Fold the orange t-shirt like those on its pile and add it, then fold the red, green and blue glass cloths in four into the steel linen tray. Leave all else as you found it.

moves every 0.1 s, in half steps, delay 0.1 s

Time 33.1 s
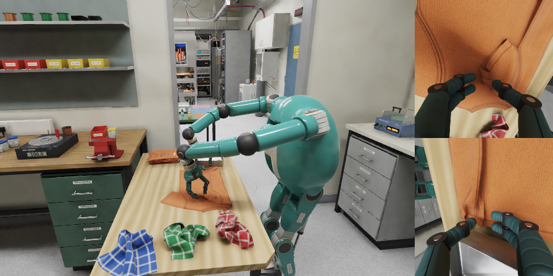C519 R495659581542591504410542491027t500477645i512521646m488521646e523584625 L487658500527596503591474532029t500524645i512477646m488477647e538585473

R478458498497500526500t500496500i500504500m500504500e503456532 L490462499498500520500t500503500i500497500m500497500
R476458498497500526500i500503500 L488464499498500520500
R476458496497500526500t500497500i500503500m500504500 L486462499498500520500t500503500i500497500m500497500
R476456496497500528500 L486460497498500522500
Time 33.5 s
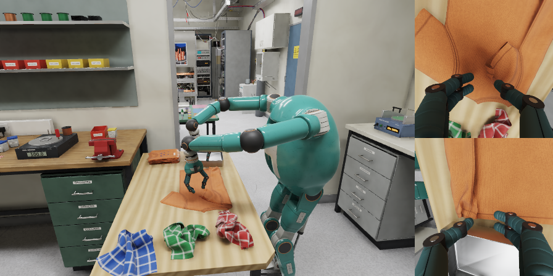C519 R489650580523597502403523490036t500473645i512526647m488526646e523574632 L484650500511599501594489533036t500527645i512474647m488474647e541579464

R478460498497500526500 L488464499500500520500
R486476499498500516500i500501500 L494478499501500512500
hold
R498500500
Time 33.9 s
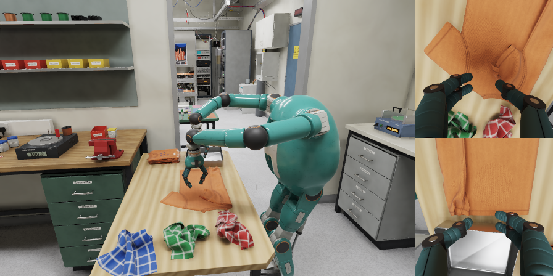C519 R485644579508600501401508490040t500471645i512528647m488528646e525568636 L482643500500600500595500533039t500529646i512472647m488472647e543574459

hold
B501500500
L500500500 B509500500
B524500500
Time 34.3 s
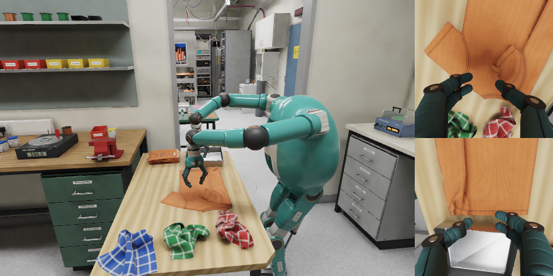C519 R485643579508600501401508490040t500471645i512528647m488528646e524567636 L482643499500600500595500533040t500529646i512472647m488472647e543574459

B540500501
B549500501
B550500501
B542500500
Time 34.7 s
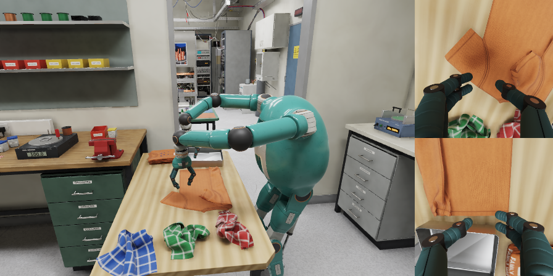C519 R468644577509600501401509490040t500471645i512528647m488528646e510568635 L464644497500600500594500533040t500529646i512472647m488472647e529574457

B528500500
hold
hold
hold
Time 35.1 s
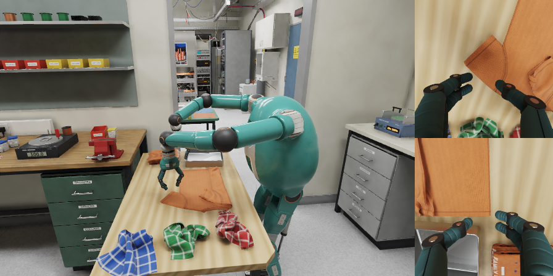C519 R457644576509600501401509490040t500471645i512528647m488528646e497567633 L454644496500600500594500533040t500529646i512472647m488472647e516574456

hold
hold
hold
hold
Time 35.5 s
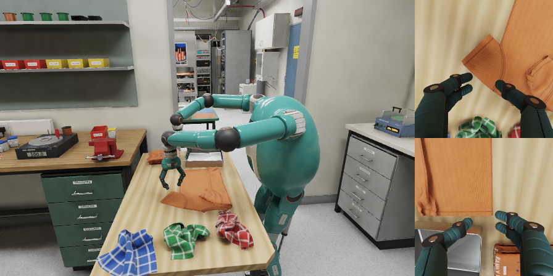C519 R458644576509600501401509490040t500471645i512528647m488528646e498568633 L455644496500600500594500533040t500529646i512472647m488472647e517574456

hold
hold
hold
E500503
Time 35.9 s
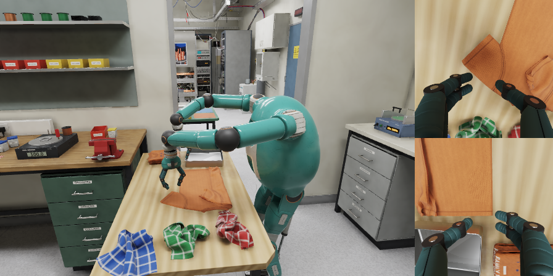C519 R458643576508600501401509490040t500471645i512528647m488528646e498567633 L455643496500600500594500533040t500529646i512472647m488472647e517574456

E500515
E500531
E500538
E500529
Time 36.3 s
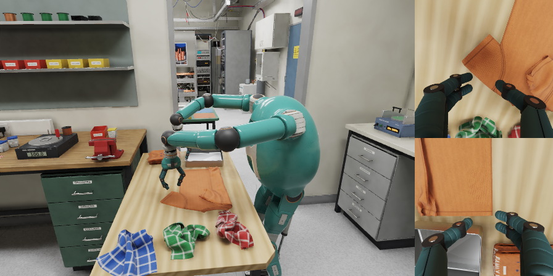C519 R458644576508600501401509490040t500471645i512528647m488528646e498567633 L455643496500600500594500533040t500529646i512472647m488472647e516574456

hold
hold
hold
hold
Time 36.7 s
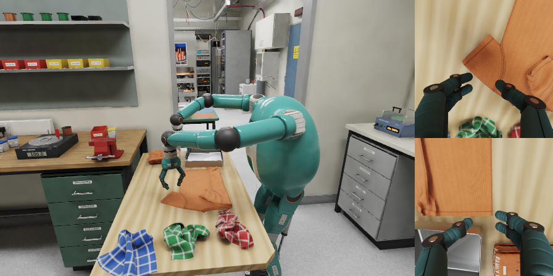C519 R458644576509600501401509490040t500471645i512528647m488528646e498568633 L455643496500600500594500533040t500529646i512472647m488472647e516574456

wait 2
R502512502500500502500t500501500i500499500 L494512501t500499500i500501500m500501500
R504526504500500504500t500504499i500497499m500497499 L487526505
R505534509500500504500t500501500i500498500m500498500 L483534506t500496499i500503499m500504499
R503534506500500504500t500504499i500497499m500497499 L483532506t500498500i500502500m500502500
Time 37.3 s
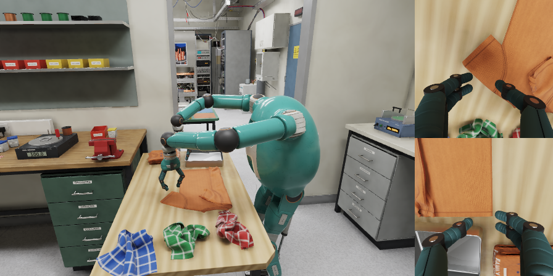C519 R459646577507600501401507490038t500472645i512527646m488528646e498569634 L454646497500600500594500533039t500528646i512473647m488473647e516575458

R503534506500500504500t500500501i500499501m500499501 L485532505t500495499i500504499m500504499
R506532505499500506500t500504500i500498500m500498500 L485534505t500499500i500502500m500501500
R505532507t500500501m500498501 L483532504t500496500i500503500m500503500
R503532506500500504500t500504499i500497499m500497499 L483532506t500500501i500501501m500501501
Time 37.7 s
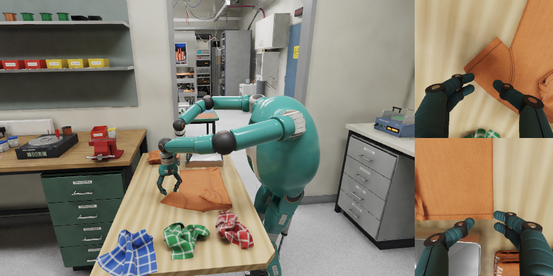C519 R460653578504600501401504490033t500475645i512525646m488525646e498572636 L451653498500600500594500533031t500525645i512476646m488476646e514580462

R503534506500500504500t500500501i500499500m500498500 L483532506t500497500i500502500m500503500
R503534506499500506500t500500501 L485532505t500501500i500500501m500500501
R504528504t500499501 L492526503m500499500
R502524502 L498522502m500499500
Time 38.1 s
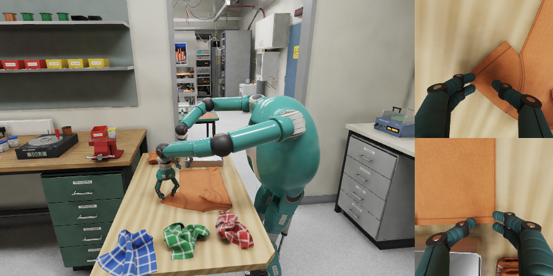C519 R460660579500600500401501490030t500476646i512523646m488523646e499575637 L447660499500600500594500533028t500523645i512477647m488478647e512584468

R500522500t500500499 L500520500
R500520500 L500520500i500500499
R500512500e499500494 L500512500
L502510500
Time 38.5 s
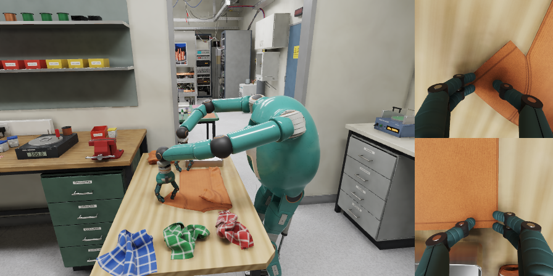C519 R461665580500600500401500490030t500476645i512523646m488523646e499578637 L446664499500600500594500533030t500524645i512478646m488477646e512586470

hold
Li500499501
hold
Rt500499501
R498502500 L502506500t500500501
L502504500
R500504500t500508498i500494499m500494499 Lt500492498i500506499m500506499
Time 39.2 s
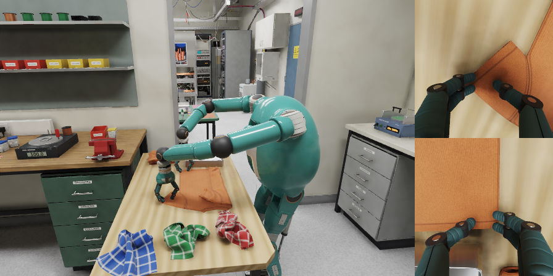C519 R461666580500600500401500490030t500477645i512523646m488523646e499578637 L447664499499600500594501533030t500524645i512477646m488477646e512586470

R502504500t500516494i500488496m500488496 L504506500t500483494i500513496m500514496
R502504500t500525489i500481493m500481493 L506506501t500474488i500521492m500521492
R502502500t500524489i500480493m500480493 Lt500477489i500519493m500520493
R504498500t500514494i500487496m500487496 L504500502t500487494i500512496m500512496
